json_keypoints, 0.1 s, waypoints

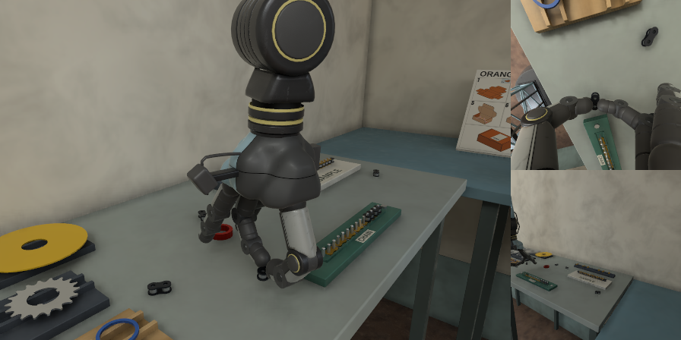R 483 216 905, 6 -1 -100, 97 -25 6, 6, tips 0 -17 158, 30 111 168, 0 12 160, -30 110 169. Camera 221 524 1159, 65 -70 -30, -74 -68 0
{"arm": {"points": [476.6, 216.9, 1025.1, 470.6, 219.3, 904.5, 496.0, 212.9, 906.0], "thumb": [0.0, -17.3, 158.5], "index": [30.3, 110.7, 168.4], "middle": [0.0, 12.3, 160.2], "ring": [-30.3, 109.9, 168.7]}}

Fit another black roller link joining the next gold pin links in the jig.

{"arm": {"points": [478.4, 159.7, 1036.0, 473.2, 161.0, 915.7, 492.9, 157.4, 916.5], "thumb": [0.0, -12.7, 155.8], "index": [30.3, 108.5, 170.1], "middle": [0.0, 3.5, 156.2], "ring": [-30.3, 102.9, 172.7]}}
